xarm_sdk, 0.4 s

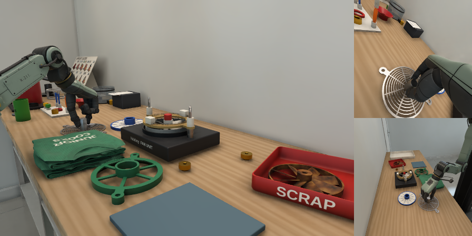R 567 180 34, 0 0 -100, 98 18 0, 13, tips 19 33 149, 20 78 150, 8 52 89, -13 48 80. Base. Camera 81 -676 269, 75 62 -24, 63 -77 -2
arm.set_servo_cartesian([566.6, 180.1, 34.4, -179.9, -0.1, 100.2])
arm.set_gripper_position(93)
arm.move_thumb(19.3, 33.4, 148.8)
arm.move_index(20.4, 77.9, 150.4)
arm.move_middle(7.9, 52.2, 89.1)
arm.move_ring(-13.4, 48.4, 79.7)
base.move(0.0, 0.0, 0.0)

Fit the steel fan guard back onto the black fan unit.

arm.set_servo_cartesian([566.8, 180.1, 34.4, -179.9, -0.1, 100.2])
arm.set_gripper_position(0)
arm.move_thumb(20.4, 45.6, 144.9)
arm.move_index(22.5, 64.7, 146.5)
arm.move_middle(7.9, 52.3, 83.7)
arm.move_ring(-13.4, 48.4, 74.3)
base.move(0.1, 0.0, 0.0)
